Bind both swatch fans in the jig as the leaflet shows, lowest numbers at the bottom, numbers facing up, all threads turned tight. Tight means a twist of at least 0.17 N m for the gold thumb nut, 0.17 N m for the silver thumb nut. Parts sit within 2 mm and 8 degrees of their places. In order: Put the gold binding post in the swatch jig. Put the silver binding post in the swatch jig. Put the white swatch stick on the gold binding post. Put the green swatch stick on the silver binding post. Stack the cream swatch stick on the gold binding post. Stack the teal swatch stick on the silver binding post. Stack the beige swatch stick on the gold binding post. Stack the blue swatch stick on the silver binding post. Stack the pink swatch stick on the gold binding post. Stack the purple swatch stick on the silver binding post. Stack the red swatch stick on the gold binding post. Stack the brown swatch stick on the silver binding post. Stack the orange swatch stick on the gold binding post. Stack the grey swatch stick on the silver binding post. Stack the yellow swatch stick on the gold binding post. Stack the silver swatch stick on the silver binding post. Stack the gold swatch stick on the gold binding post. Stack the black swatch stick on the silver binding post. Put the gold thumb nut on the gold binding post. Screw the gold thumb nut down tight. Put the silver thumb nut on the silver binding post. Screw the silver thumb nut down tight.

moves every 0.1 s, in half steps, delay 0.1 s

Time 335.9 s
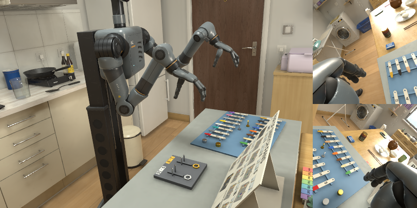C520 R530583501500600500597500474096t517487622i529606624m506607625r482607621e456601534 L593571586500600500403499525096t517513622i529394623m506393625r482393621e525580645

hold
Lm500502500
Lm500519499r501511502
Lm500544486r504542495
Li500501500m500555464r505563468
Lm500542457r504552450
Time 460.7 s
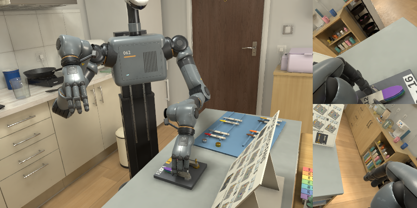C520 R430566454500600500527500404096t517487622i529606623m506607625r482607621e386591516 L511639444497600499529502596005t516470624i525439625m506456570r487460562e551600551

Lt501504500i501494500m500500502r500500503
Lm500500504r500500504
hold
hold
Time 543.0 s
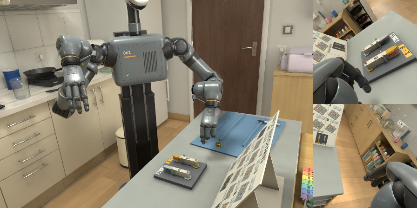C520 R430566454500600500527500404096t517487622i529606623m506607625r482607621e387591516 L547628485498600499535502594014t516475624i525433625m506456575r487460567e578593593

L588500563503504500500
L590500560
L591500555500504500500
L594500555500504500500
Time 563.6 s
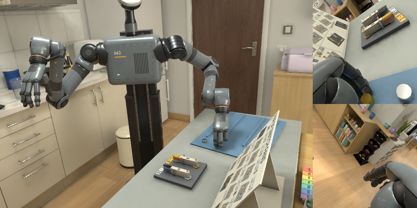C520 R383566478500600500490500401096t517487622i529606623m506607625r482607621e365591551 L562642498500600500526500597015t517469623i525438624m506437624r487460565e575575608

Li499514495m500512495r500500497
R501500498 Lt502481493i499513496m500511496r500500497
L500496500t501487496i499509497m500508497r500500497
R500500500 L497474497t501489497i499508498m500507498r500500497
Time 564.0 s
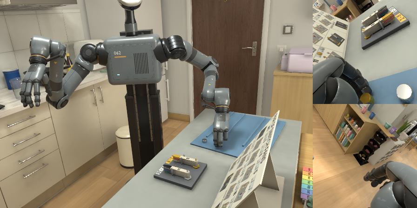C520 R383566477500600500490500401096t517487622i529606623m506607625r482607621e366591551 L562642498500600500526500597014t517468623i525438625m506438624r487460562e575575608

L490452491t500490497i499507498m500506498
L474436477t500491497i500506498m500505498r500499497
L456432459t500491498m500504498
L441450441t501491498i500505498
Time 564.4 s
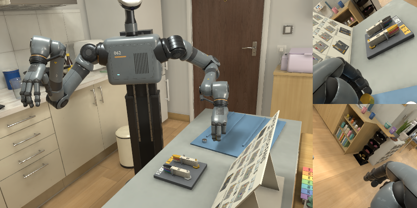C520 R383566478500600500490500401096t517487622i529606623m506607625r482607621e365591551 L559633495500600500526500597015t516469623i525438625m506438624r487460559e577573606

L432470428t501489497i500505498m500505498r500499499
R500500500 L429486421t502486496i500506498m500506498
L431496419t502484495i499508498m500507497r500498499
R500500500 L432500424t502481494i499509497m500509496
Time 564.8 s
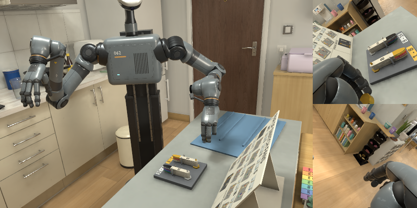C520 R383566478500600500490500401096t517487622i529606623m506607625r482607621e365591551 L543626479500600500526500597015t516469623i525438624m506438624r487458557e580581589

L434500424t502480494i499510497
L442504431t502481494
L456510440t502482494
L478518457t502484495i499509497m500508497
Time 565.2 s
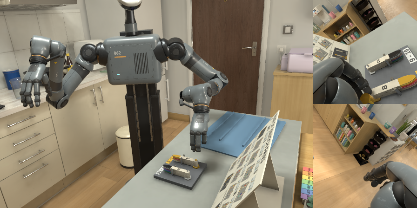C520 R383566478500600500490500401096t517487622i529606623m506607625r482607621e365591551 L530627463500600501526499597014t516468623i525438624m506438624r486457556e578589568

L496522472t502485495
L502516486i499508497m500507497
Lt502486496i499508498
hold
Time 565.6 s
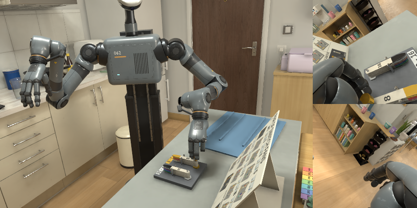C520 R383566478500600500490500401096t517487622i529606623m506607625r482607621e365591551 L529630458500600500526500597014t516469623i525438624m506438624r486457556e575592561

Lt501491498i500505499m500505499
Lm500504499
L502502501t501492498
L502504501500498500500
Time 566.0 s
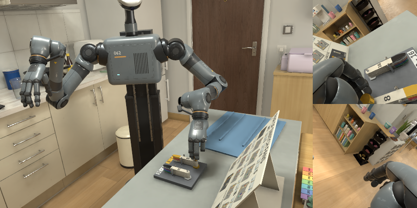C520 R383566478500600500490500401096t517487622i529606623m506607625r482607621e365591551 L529630458500600500526500597015t516469623i525438625m506437625r486457556e575592561

L502506501t501493498i500504498m500504498
L501508498i500504499m500503499
L501506496
L501504496t501491498i500505499m500504499
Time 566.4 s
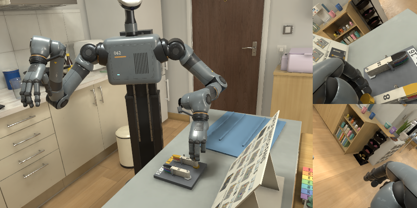C520 R383566478500600500490500401096t517487622i529606623m506607625r482607621e365591551 L529632458500600500525500597015t517470623i525438624m506438624r486457556e575592561

L503504499t501490497m500505498
L503506499
L502506501t501489497i500506498
L500508500t501488497i500507498m500505498
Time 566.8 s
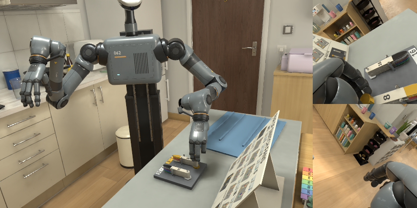C520 R383566478500600500490500401096t517487622i529606623m506607625r482607621e366591551 L529632457500600500525500597015t517469623i525438625m506438624r486457556e575592561

Lt502484495i499508497m500507497
Lt502483495
hold
Lt502482494i499508497m500507497
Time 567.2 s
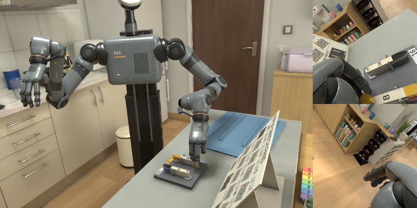C520 R383566478500600500490500401096t517487622i529606623m506607625r482607621e366591551 L529632457500600500525501597014t517469623i525439624m506439624r486457556e574592561

Lt502481494i499509497
L500502500
L500498500t502480493m500508497
L499498496
L497496495t501487496i500506498m500505498
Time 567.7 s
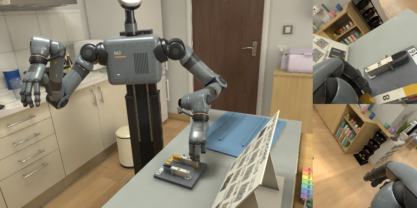C520 R383566478500600500490500401096t517487622i529606623m506607625r482607621e365591551 L529632457500600500525500597014t517469623i525439624m506438624r486457556e575592561

L497498497t501488497
Lt501489497
hold
hold
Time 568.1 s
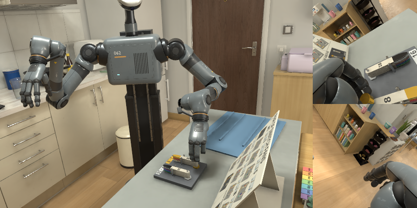C520 R383566478500600500490500401096t517487622i529606623m506607625r482607621e365591551 L529632456500600500525500597014t516469623i525438624m506438624r486457556e574592560

L500492506
L502486513
L501490511
L500500506
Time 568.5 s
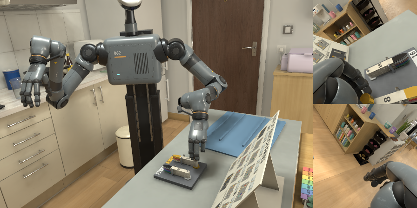C520 R383566477500600500490500401096t517487622i529606623m506607625r482607621e365591551 L529631457500600500525500597014t516469623i525438624m506438624r486457556e575592561

hold
hold
hold
hold
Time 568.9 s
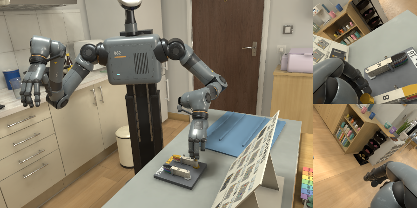C520 R383566478500600500490500401096t517487622i529606623m506607625r482607621e365591551 L529630458500600500525500597014t516469623i525438624m506438624r486457556e575592562

L501504496
L502510492
L502510492
L502506494
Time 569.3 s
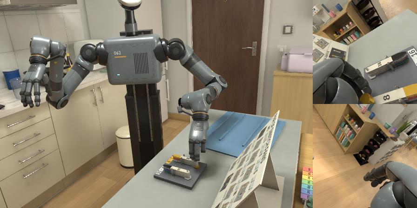C520 R383566478500600500490500401096t517487622i529606623m506607625r482607621e365591551 L529632457500600500525500597014t516469623i525438624m506438624r486457556e575592561

L501504498
hold
L499504502
hold
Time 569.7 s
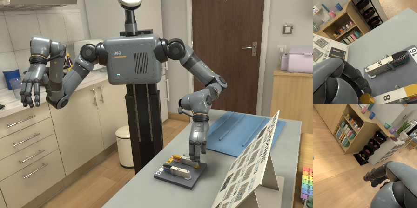C520 R383566478500600500490500401096t517487622i529606623m506607625r482607621e366591551 L529632457500600500525500597014t516469623i525438624m506438624r486457556e574592561

hold
Lt502487496
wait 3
L498498499
L499496497
L497496495
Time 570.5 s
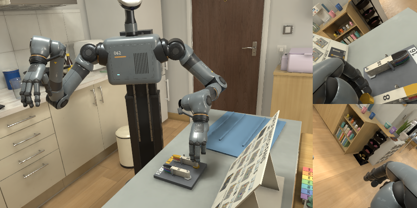C520 R383566478500600500490500401096t517487622i529606623m506607625r482607621e365591551 L529633457500600500525500597014t516469623i525438624m506438624r486457556e574592561

hold
hold
hold
hold
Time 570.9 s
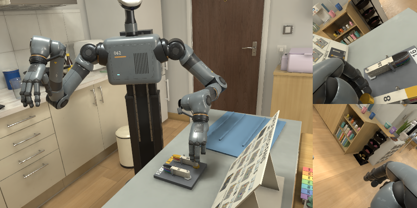C520 R383566478500600500490500401096t517487622i529606623m506607625r482607621e365591551 L529632456500600500525500597014t517469623i525438624m506438624r486457556e574592560

L499500502
L503502505
L503502505
L501504503
hold
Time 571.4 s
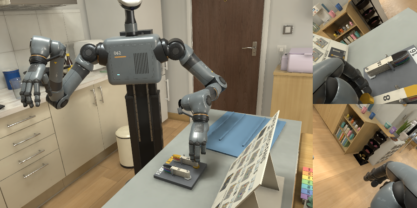C520 R383566478500600500490500401096t517487622i529606623m506607625r482607621e365591551 L529633457500600500525500597014t517469623i525438624m506438624r486457556e574592561

L501502503
Lt502485495i499508498m500507498
hold
L501502503500504500500t502481494i499509497m500508497
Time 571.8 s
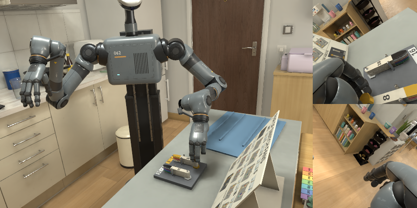C520 R383566478500600500490500401096t517487622i529606623m506607625r482607621e365591551 L529633457500600500525500597014t517469623i525438624m506438624r486457556e574592561

L501500503500530500500t503480493i499511496m500509496
L499500502501556498500t502481494i499510497
L500500500501568498500t502482494m500508497
L502500501502572501500e533448462
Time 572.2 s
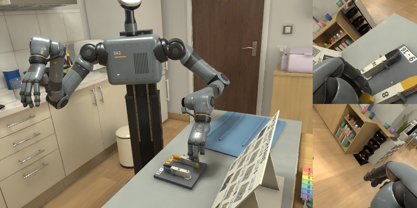C520 R383566478500600500490500401096t517487622i529606623m506607625r482607621e365591551 L529633457500600499539501592013t517468623i525438624m506438624r486457556e579587559

L501500503502572501500t502483494i499509497
L501500503502568501500t502484495m500507498
L502500501500544500500t501485496
Li499508498
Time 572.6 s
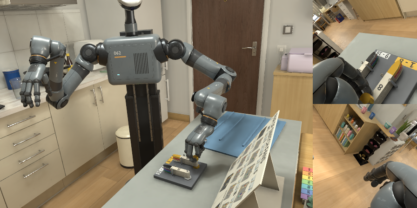C520 R383566478500600500490500401096t517487622i529606623m506607625r482607621e365591551 L529633457500600500583500556014t517468623i525438624m506438624r486457556e584578551

Lt501486496m500506498
L499500502502500501500t501487496i500507498
L500500500t501489496i500506498m500505498
Lt501490497m500504498
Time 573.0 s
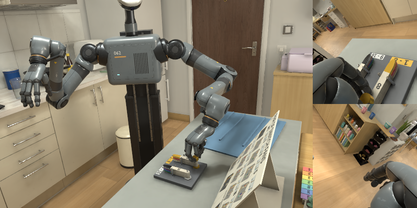C520 R383566478500600500490500401096t517487622i529606623m506607625r482607621e365591551 L529633457500600500587500549014t517469623i525438625m506438624r486457556e584578549

L502500501500504500500t501491498m500504499
L501500503500524500500t501488496m500505498
L502500501501546498500t501485496i500508498m500506498
L502502501501556498500t501486496
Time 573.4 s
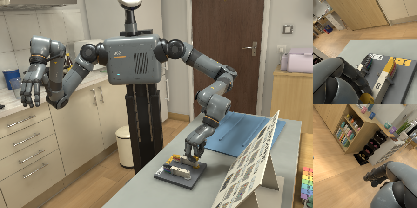C520 R383566478500600500490500401096t517487622i529606623m506607625r482607621e365591551 L529633457500600500589500546015t517469623i525438624m506438624r486457556e583577548

L502500501500558500500
L502500501500558500500t501487496
L502500501501558498500
L502500501501558498500t501489497i500507498
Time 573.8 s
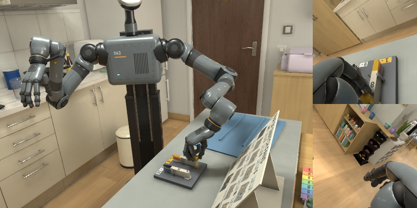C520 R383566478500600500490500401096t517487622i529606623m506607625r482607621e365591551 L529633457500600499600500507014t517468623i525438625m506438624r486457556e580576538

L503500499503558499500m500505499
L501502498502558501500t501490497i500506498
L501502498500554500500
L502500501501534498500t501491497m500504498
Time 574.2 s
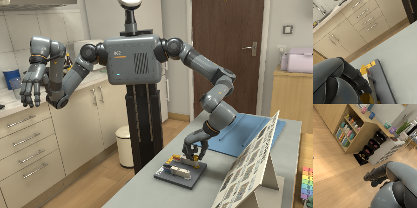C520 R383566478500600500490500401096t517487622i529606623m506607625r482607621e365591551 L530633457500600500591500459014t517469623i525438625m506438624r486457556e574576528

L502500501501512498500
Lt501490497
Lt501486496i500507498m500505498
Lt501488496i500506498
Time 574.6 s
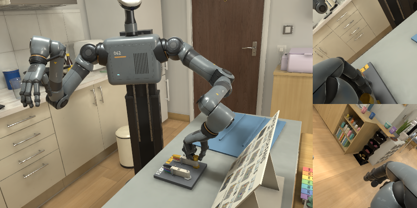C520 R383566478500600500490500401096t517487622i529606623m506607625r482607621e365591551 L530633457500600500584500446015t517469623i525438624m506438624r486457556e572575524

Lt500496499i500502499m500502499
L503496499t500501500i500499500m500499500
L503494499t500502500i500499500
Lt500502500i500498500m500498500
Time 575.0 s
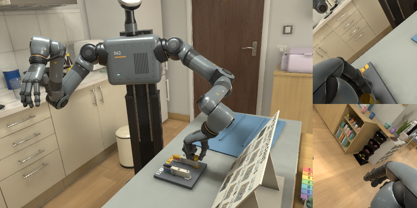C520 R383566478500600500490500401096t517487622i529606623m506607625r482607621e365591551 L530633457500600500584500446016t517470623i525437624m506437624r486457556e572575524

L500496500t500502500i500498500m500497500
Lt500505500i501493500m500494500r500501502
L498498499t500507500i501492500m500492500r500501505
Lr500501505
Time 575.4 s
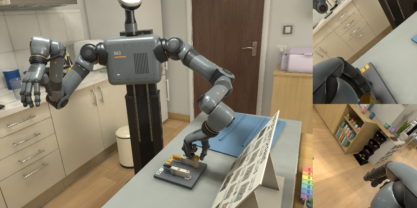C520 R383566478500600500490500401096t517487622i529606623m506607625r482607621e366591551 L530632457500600500584500446026t516474623i525432625m506432624r486457557e572575524

Lr500501505
L500500500500494500500r500501505
L500500500500464500500r500501504
L502500501500430500500r500501503
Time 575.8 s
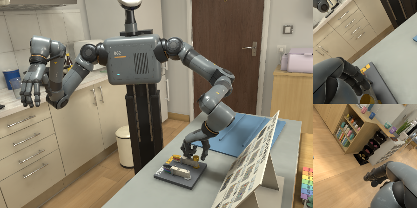C520 R383566477500600500490500401096t517487622i529606623m506607625r482607621e365591551 L530632457500600500587500450035t516479623i526427624m506427624r487459564e572575524

L503500503500414500500r500501502
L503498505497410501500
L501498504497412501500
L499500504499412502500
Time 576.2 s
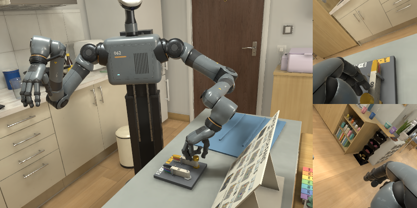C520 R383566478500600500490500401096t517487622i529606623m506607625r482607621e365591551 L530632457501600500600499502035t516479623i526427624m506427624r487460566e580576538

L497500501500412500500
L496500501498412499500
L495500503497412501500
L493498502497418501500e479548548
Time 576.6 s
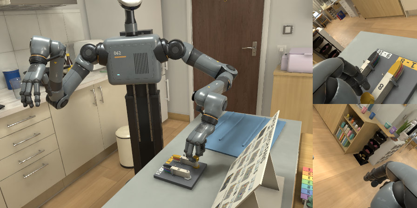C520 R383566478500600500490500401096t517487622i529606623m506607625r482607621e366591551 L530632458501600501573499569035t516479623i526427624m506427624r487460567e585577552

L496498499497446501500
hold
hold
hold
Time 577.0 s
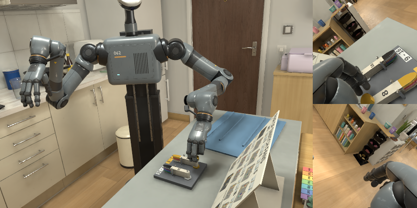C520 R383566478500600500490500401096t517487622i529606623m506607625r482607621e365591551 L529631458500600500547500588035t516479623i526427624m506427624r487460567e582583558

L499502502500460500500i500501500m500501500
L499502504500422500500t501496500i500502500
L497500503500408500500t500500501i500501500
L496500501500406500500t501495500i500502500m500501500r500500499
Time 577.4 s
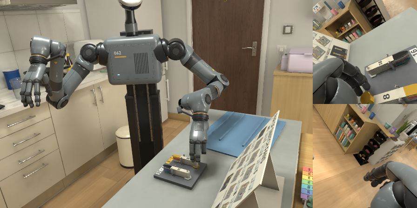C520 R383566478500600500490500401096t517487622i529606623m506607625r482607621e365591551 L529632458500600500513500599032t517477623i526428624m506428624r487460567e577590561

L495500496500404500500t500501500i500499500m500500501r500499500
L497500495501404498500t500501500r500500501
L497500497501406498500i500499500r500500501
L496500499501406498500
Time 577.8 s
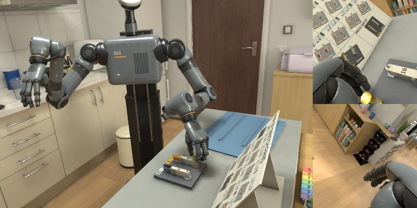C520 R383566478500600500490500401096t517487622i529606623m506607625r482607621e365591551 L529632457499600500446499584033t517477623i526428624m506428625r487460567e560603557

L499500497501406498500e414520439
L499500497501410498500
L499500497501444498500
hold
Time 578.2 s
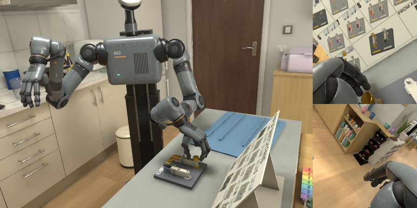C520 R383566478500600500490500401096t517487622i529606623m506607625r482607621e365591551 L529632457500600499408500539033t517478624i526428624m506428625r487460567e542608546

hold
hold
L503498499500498500500t500495500i500505500m500505500
L504500495i499510500
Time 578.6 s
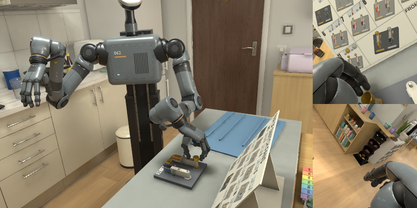C520 R383566478500600500490500401096t517487622i529606623m506607625r482607621e365591551 L529632457500600500405500531033t517478624i526428624m506428625r487460567e539609544

Lt500495500i499507500m500506500
Lt500496500i500505500m500506500
Lt500496500i500503500m500505500
L499500502500506500500t500496500i500502500
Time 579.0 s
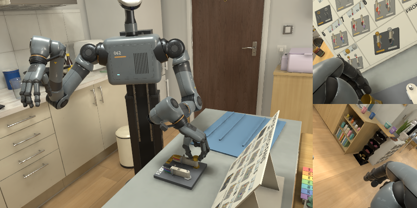C520 R383566478500600500490500401096t517487622i529606623m506607625r482607621e366591551 L529632456500600500405500530020t517472624i525436625m506436625r487460567e539608544

L499502502500530500500t501494498i500503499m500503498r500500499
L499502502500556500500t502481494i499509497m500509496r500500497
L501500503500568500500t502474490i499513495m500513494e567488540
L501500503500570500500t501478492i499512496m500512495r500500497
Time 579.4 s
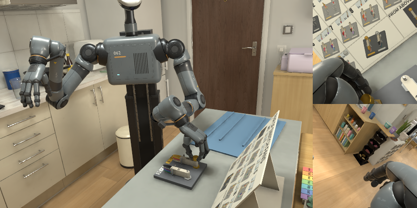C520 R383566477500600500490500401096t517487622i529606623m506607625r482607621e366591551 L529632456500600500417500556015t518469623i525438624m506437624r487460565e544608548

L501500503500570500500t501478492i499512496m500513495r500500497
L501500503500570500500t501479493r500500497
L501500503500570500500t501480493i499511497m500512495r500500497e567468534
L501500503499570502500t501482494i499509497m500511495r500500497
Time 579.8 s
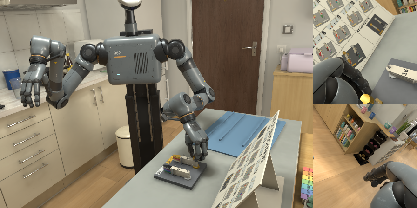C520 R383566478500600500490500401096t517487622i529606623m506607625r482607621e366591551 L529632457501600500450500587014t518469623i525439624m506437625r487460562e558604556

L501500503499570502500t500484495i499508498m500509497
L501500503500570500500t500486496i500507498m500508497r500499497
L501500503500570500500t500488496i500506498m500507497
L502500501499570502500t500490497i500505498m500507497
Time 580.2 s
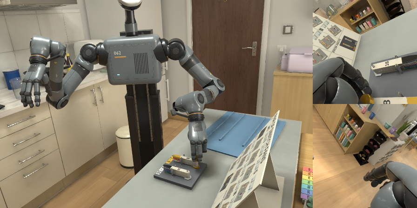C520 R383566478500600500490500401096t517487622i529606623m506607625r482607621e366591551 L529632457501600500506500600015t517469623i525439624m506437625r487459558e571595560

L504502501499570502500t500491498m500506498r500499499
L504500501500570500500t500489497m500507497
L504500501500570500500t500485496i500507498m500508497r500499499
L503502499502570501500t500485495
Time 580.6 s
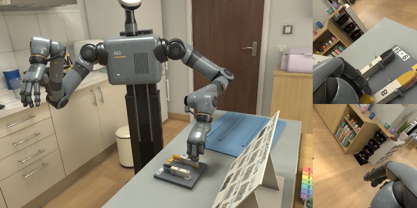C520 R383566478500600500490500401096t517487622i529606623m506607625r482607621e366591551 L529632458501600500550500587015t517470623i525439624m506437625r487458557e582583558

L503502499502570501500
L504500499502570501500
L503500499502570501500
L503500499500570500500
